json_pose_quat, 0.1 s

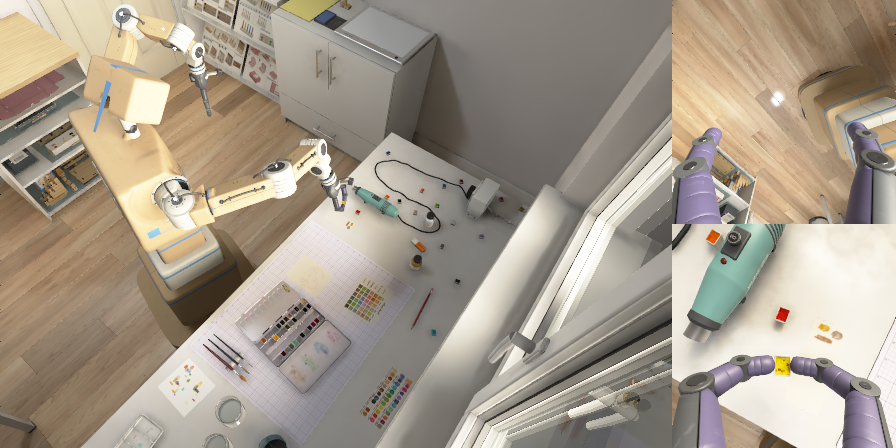R 579 -364 43, 28 -31 -91, -75 -67 0, 13, tips 0 -16 130, 0 13 131. L 372 294 190, 0 0 -100, -34 -94 0, 126, tips 0 75 146, 0 -74 147. Base. Camera -62 -1111 1406, 34 43 -84, 80 -60 2
{"right": {"position": [0.579, -0.364, 0.043], "rotation": [0.088, 0.892, -0.399, 0.194], "gripper": 0.013, "thumb": [0.000, -0.016, 0.130], "index": [0.000, 0.013, 0.131]}, "left": {"position": [0.372, 0.294, 0.190], "rotation": [0.001, 0.985, -0.174, -0.001], "gripper": 0.126, "thumb": [0.000, 0.075, 0.146], "index": [0.000, -0.074, 0.147]}, "base": [0.000, 0.000, 0.000]}

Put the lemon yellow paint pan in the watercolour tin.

{"right": {"position": [0.578, -0.365, 0.044], "rotation": [0.087, 0.892, -0.399, 0.195], "gripper": 0.011, "thumb": [0.000, -0.015, 0.129], "index": [0.000, 0.012, 0.130]}, "left": {"position": [0.370, 0.293, 0.191], "rotation": [0.001, 0.985, -0.174, 0.000]}, "base": [-0.024, -0.008, -0.065]}
